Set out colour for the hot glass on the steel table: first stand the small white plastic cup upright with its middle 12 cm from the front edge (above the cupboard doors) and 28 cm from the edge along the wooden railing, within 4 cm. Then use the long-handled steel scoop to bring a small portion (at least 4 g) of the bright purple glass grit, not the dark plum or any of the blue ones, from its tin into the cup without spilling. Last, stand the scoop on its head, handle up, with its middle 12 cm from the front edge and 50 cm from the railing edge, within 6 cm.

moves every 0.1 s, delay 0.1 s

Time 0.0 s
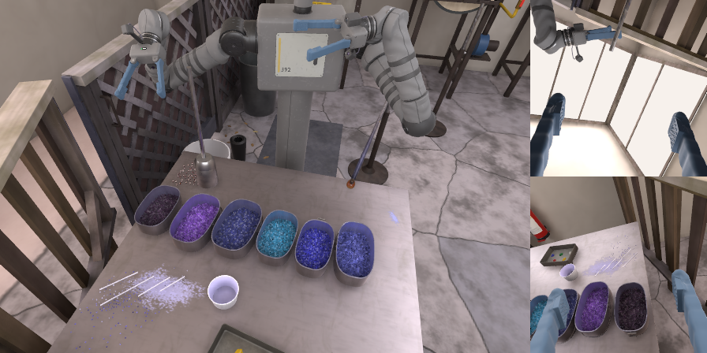C544 R406625460493550413402514516124e395663558 L524586470402510480521520404124e627652469

hold
Le511494502
Le527484506
Le541474510
Le546469514
Le546465516
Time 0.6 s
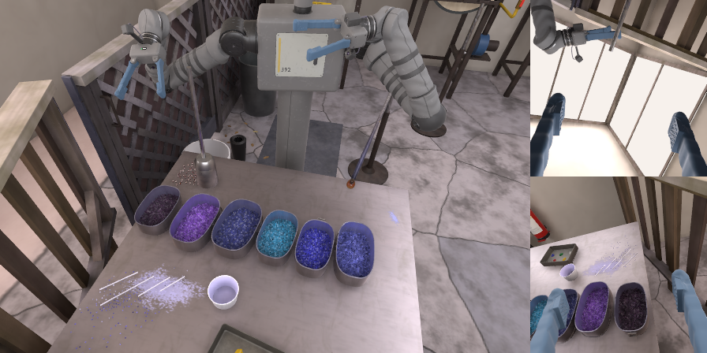C544 R407625460493550413402514516124e395663558 L524586470403510480522520404124e635647471

Le543463518
Le540462519
Le536461520
Le528466517
hold
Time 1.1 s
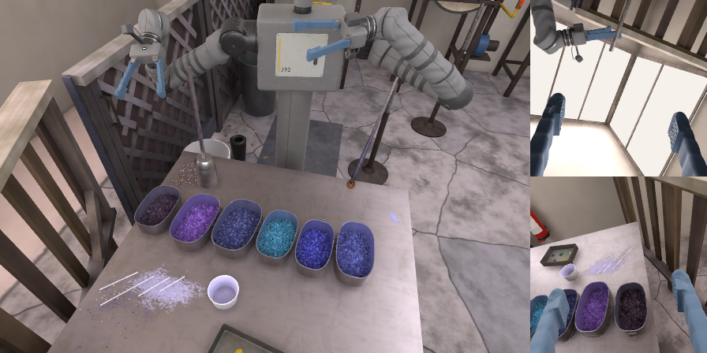C544 R406625460493550413402514516124e395663558 L524586470403510480522520404124e653631478

hold
hold
hold
R502503496500499500460 L497504500504500500460
R504507491501498501460 L493510499509500501460
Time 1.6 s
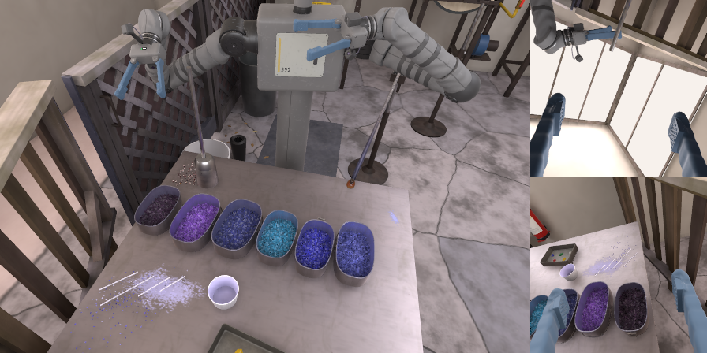C544 R407625460494550413402514515124e395664558 L524586470402510480521521405124e657626481

R507513482502495501460 L485520499518499501460
R510518475503493502500 L479530498527498501500
R513524467503491503500 L472539498536497501460
R515528461504490504460 L467546497542497502480e468529482
R517530458504489504475 L464550497546496502500
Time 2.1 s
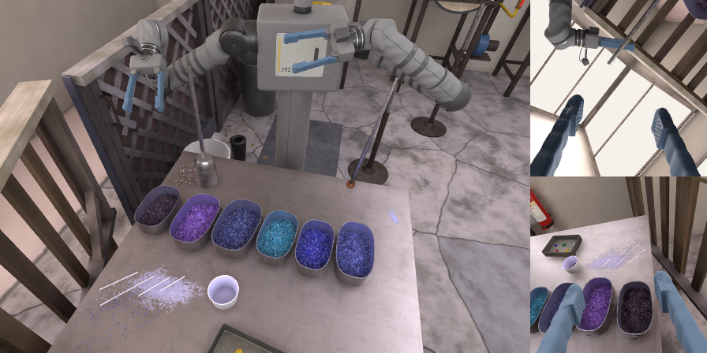C544 R410632450500553415401511507076e395664554 L515597469403515483523553418083e651631476

R518531457504488504500e502503475 L462552497548494501500
R518531457504488503500e503504474 L462553498548493500500
R518532456504488503500e503503472 L462553498548492499500
R517532456504489503500e503501471 L463553497548491499500
R518531457504489504500e505501469 L463552498548491499500
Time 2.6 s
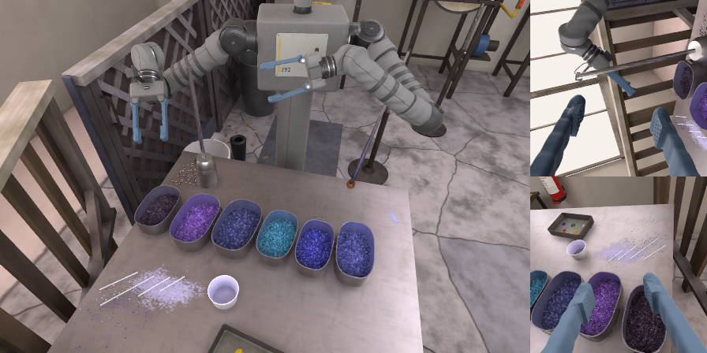C544 R418646431511559420401506490060e395664544 L499620468404524488526594476080e633649471

R518531457504488504500e507503466 L463552497547489498500
R517531458504488504500e510505465 L463553497547488497500
R516528461503489503500e512506466 L463553497547487497500
R514525466503491503500e513506469 L463553498547487497500
R511518474502493502500 L463552498546486496500
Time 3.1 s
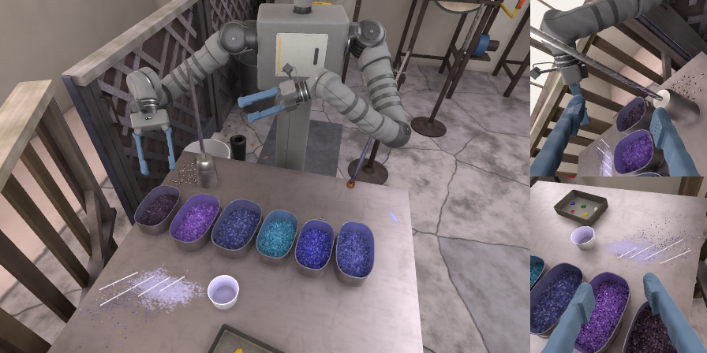C544 R425659413520566427403501474060e398664529 L482643466406533493526584548080e614668474

R508512482501495501500 L463552497545484495500
R504506490 L463552497545483495500
R502503496 L463551497544483495500
L467546498539484495500
L472539498533486495500
